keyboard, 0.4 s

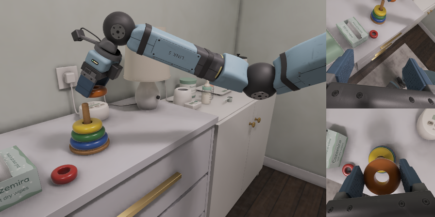R -194 142 565, -52 85 12, 22 0 98, 68. L -230 31 164, 6 57 82, 99 -12 1, 94. Camera 1195, 0 34 94, 100 0 0

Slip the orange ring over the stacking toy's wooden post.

R> a26 f26 x4
